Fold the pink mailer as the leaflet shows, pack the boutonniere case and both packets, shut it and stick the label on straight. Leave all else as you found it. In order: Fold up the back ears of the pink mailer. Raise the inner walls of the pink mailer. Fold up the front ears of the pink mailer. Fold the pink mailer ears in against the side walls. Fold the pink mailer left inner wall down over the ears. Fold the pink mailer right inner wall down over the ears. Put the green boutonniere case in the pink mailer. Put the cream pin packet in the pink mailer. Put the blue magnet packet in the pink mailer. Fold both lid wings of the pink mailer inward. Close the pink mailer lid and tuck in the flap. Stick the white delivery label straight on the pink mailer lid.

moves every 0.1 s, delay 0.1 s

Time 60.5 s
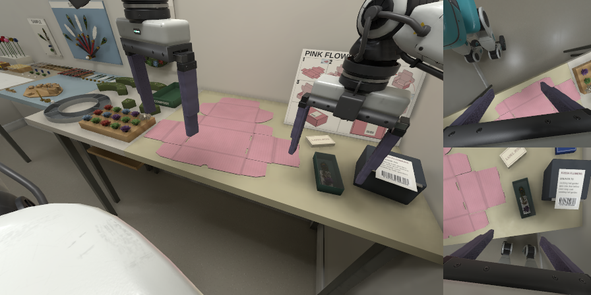C538 R558570321500600500577500436128e580520251 L476549331500600500423500564128e407495304 E540538

hold
B500500502
B501500507
B501500515
B501500523
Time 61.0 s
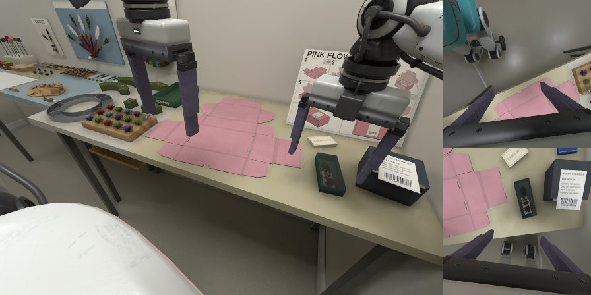C538 R558570321500600500577500436128e580520251 L476549331500600500423500564128e407495305 E540538

R499500500 L499500500 B502500531
B503500538
B503500544
R499500501 L499500500 B503500550
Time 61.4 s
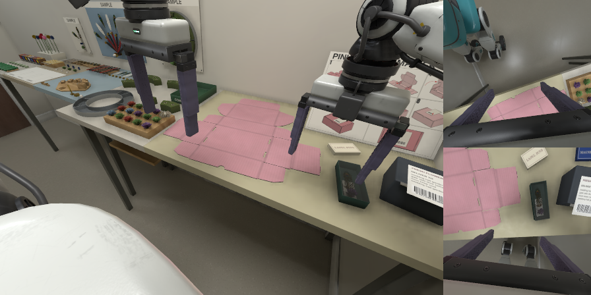C538 R557570321500600500577500436128e580520249 L475549331500600500423500564128e408495306 E540538

B504500556
B505500562
B505501567
B505501571
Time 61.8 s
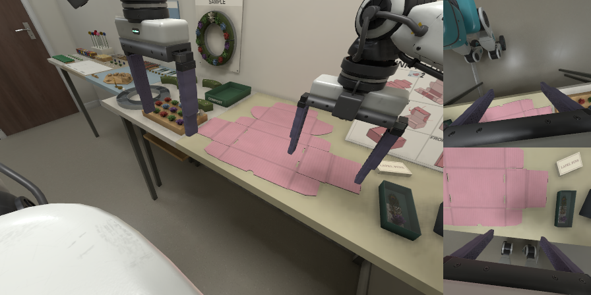C538 R557570321500600500577500436128e580520249 L475549331500600500423500564128e408496306 E540538

B505500574
B505500577
L500500499 B505500580
B505501582
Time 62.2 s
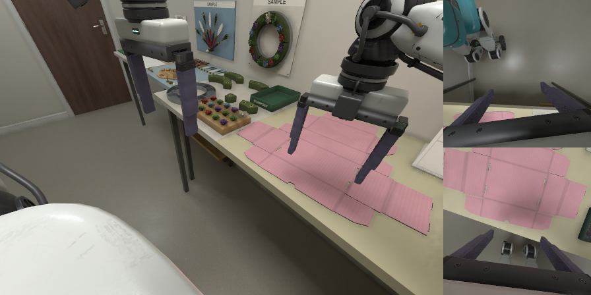C538 R557570321500600500577500436128e579520251 L475549331500600500423500564128e406496304 E540538

L499500500 B506501583
B506500582
B506500582
R500500500 B505501581
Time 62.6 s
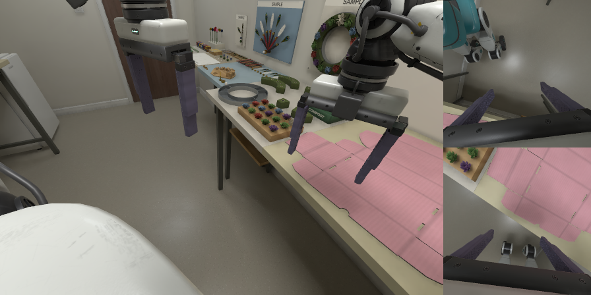C538 R557570321500600500577500436128e579520251 L475549331500600500423500564128e406496304 E540538

B505501579
B505500577
B505500574
B505500569
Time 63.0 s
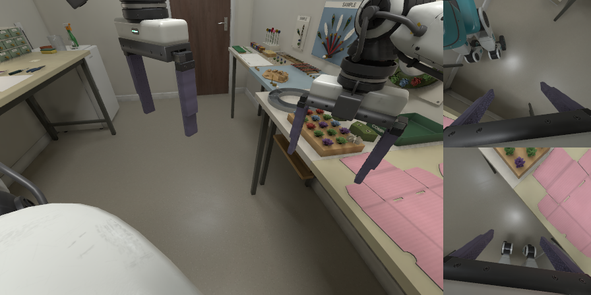C538 R557570321500600500577500436128e580520249 L475549331500600500423500564128e408496307 E540538

B505500564
B504500560
L501500500 B504500555
B503500548
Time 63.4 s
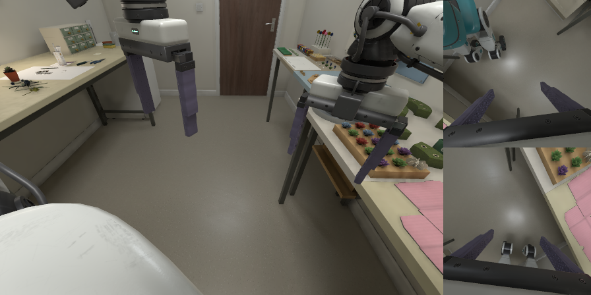C538 R557570321500600500577500436128e579520251 L475549331500600500423500564128e406496304 E540538

R501500500 B503501542
B502501535
L500500500 B502500528
R501500499 B501500520
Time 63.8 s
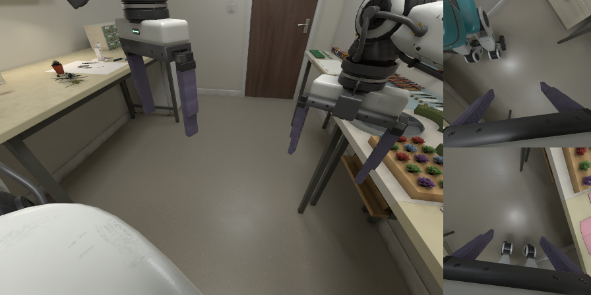C538 R557570321500600500577500436128e579520251 L475549331500600500423500564128e406496304 E540538

B501500513
L501500500
R500500500 B506500503
B516500505
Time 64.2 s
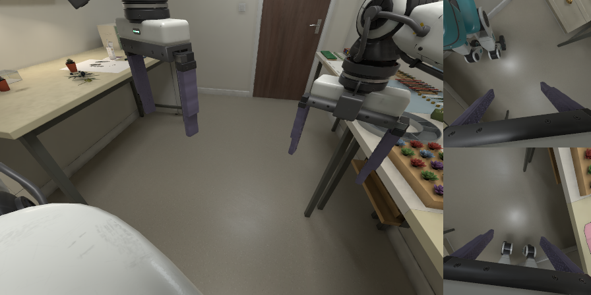C538 R558570321500600500577500436128e580520251 L475549331500600500423500564128e406495304 E540538

B528500510
B539500514
B549501518
B556501520
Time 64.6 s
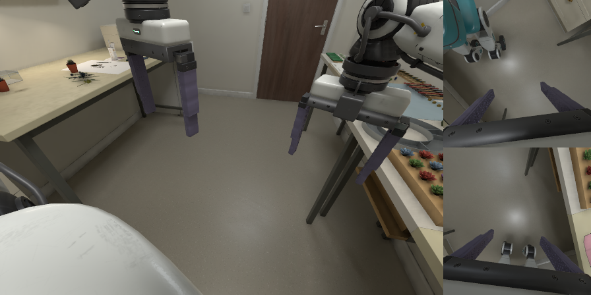C538 R558570321500600500577500436128e578520249 L476549331500600501423500564128e406495303 E540538

B561501522
B564501523
B564502523
B561502522
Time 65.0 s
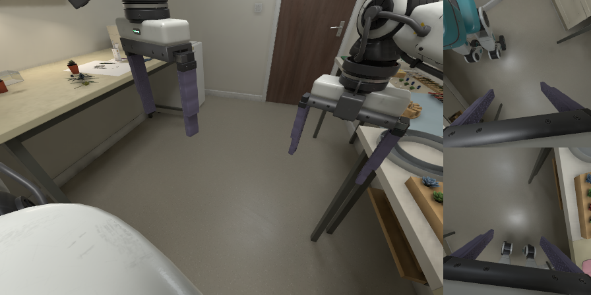C538 R558570321500600500577500436128e578520248 L475549331500600500423500564128e405495302 E540538

B556501521
B550500518
B541500515
B531501511
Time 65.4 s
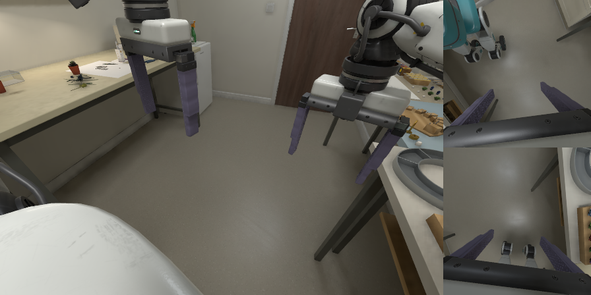C538 R558570321499600500577500436128e578520249 L475549331500600500423500564128e405495303 E540538

B519501507
B508500503
B501500496
B499500488
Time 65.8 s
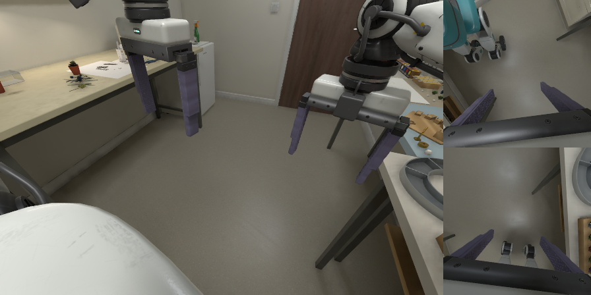C538 R558570321499600500577500436128e579520251 L475549331500600500423500564128e406495304 E540539

B499500479
B500500471
L501500500 B501500464
R501500500 L501500500 B501500456
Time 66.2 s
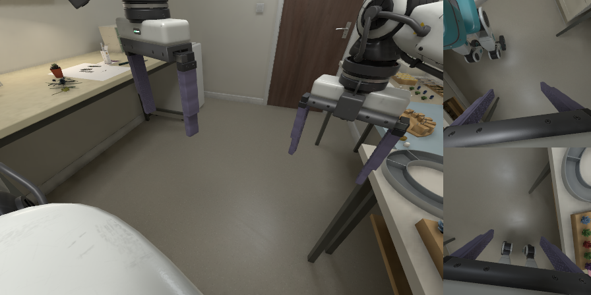C538 R558570321500600500577500436128e580520251 L475549331500600500423500564128e407495304 E540538

B500500449
R501500499 L501500500 B500500443
B500500437
L501500500 B500500432
